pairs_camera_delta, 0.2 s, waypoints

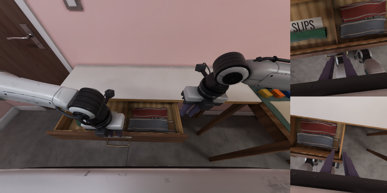R 192 77 449, -5 55 83, 100 5 2, 30. L -134 171 441, 1 60 80, 100 1 -3, 30. Base. Head 0 52. Camera 1276, 0 -61 -79

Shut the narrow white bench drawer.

R: position x=+11 y=-5 z=-16 rotation rx=-0.1 ry=+0.6 rz=-0.5 | L: position x=-8 y=+32 z=-7 rotation rx=-1.2 ry=-0.6 rz=+0.5 | base forward=+0 left=+0 turn_left=+0.0
